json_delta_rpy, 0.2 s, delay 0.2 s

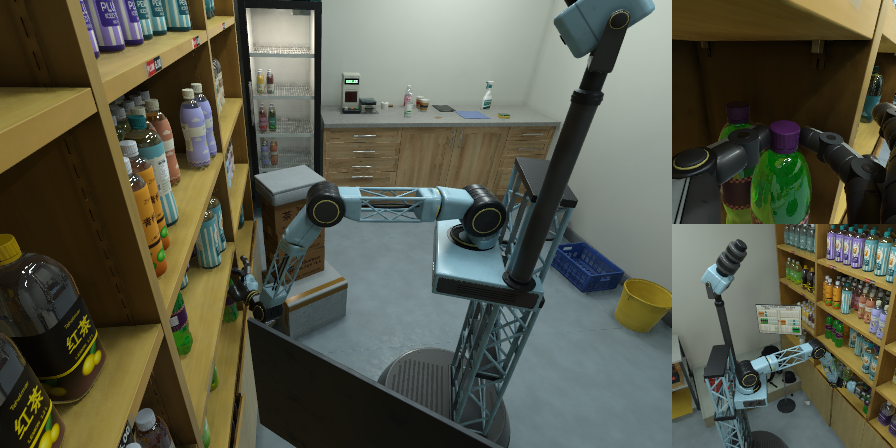R 958 108 865, 87 -49 0, -49 -87 -1, 23, tips 0 -24 175, 30 94 176, 0 22 178, -30 95 177. Base. Camera 274 1145 1832, 19 -83 -52, -97 -24 3

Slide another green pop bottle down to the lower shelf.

{"arm": {"position": {"x": 0.0, "y": 0.0, "z": -0.5}, "thumb": {"thumb_x": 0.0, "thumb_y": -13.6, "thumb_z": 4.5}, "middle": {"middle_x": 0.0, "middle_y": 21.2, "middle_z": 8.6}}}
